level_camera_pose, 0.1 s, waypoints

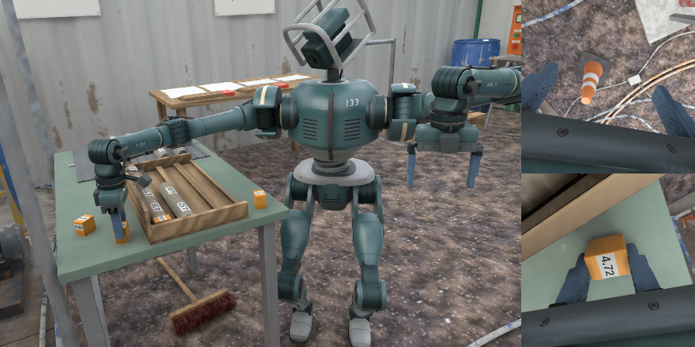R -382 479 876, -1 100 0, 17 0 -98, 41. L 371 344 780, 0 100 0, 98 0 -22, 110. Base. Camera 507, -2 37 93, 100 5 0
R405620469499600500517500402041 L593586445500600500598500478110 B500500500

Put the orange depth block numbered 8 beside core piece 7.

R405616469500600500517500401032
